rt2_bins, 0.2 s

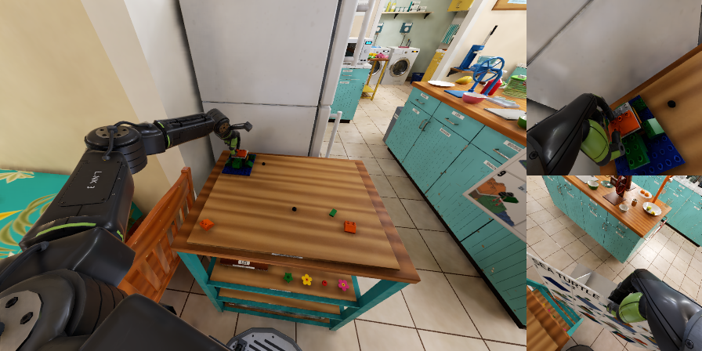R 473 -506 1290, 7 41 -91, 54 -78 -31, 0, tips 14 40 124, 19 53 126, 3 54 126, -13 52 121, -27 52 109. L 659 409 918, 2 -3 -100, -96 -29 -1, 11, tips 18 -29 106, 19 -65 107, 7 -45 63, -10 -43 56, -22 -42 51. Base. Head 24 41. Camera 94 31 1362, 69 30 -66, 40 -92 0

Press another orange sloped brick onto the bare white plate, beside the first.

0 128 128 128 128 128 128 254 128 128 128 128 128 128 128 128 128 128 128 128 128 128 128 128 128 128 128 128 128 255 128 128 128 128 128 128 128 128 128 128 128 128 128 128 128 128 128 128 128 128
